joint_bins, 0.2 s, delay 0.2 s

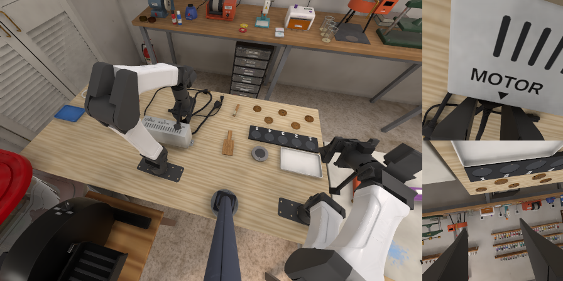R joints -31 -59 152 31 52 -24, 279 -326 128, 87 19 -45, -22 98 -2, 75. L joints 6 -4 123 57 90 12, 278 268 58, 8 0 -100, -11 99 -1, 32. Camera -96 20 629, 49 15 -86, 30 -95 0

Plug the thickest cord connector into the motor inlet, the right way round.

128 128 128 128 128 128 255 130 127 129 127 126 118 75
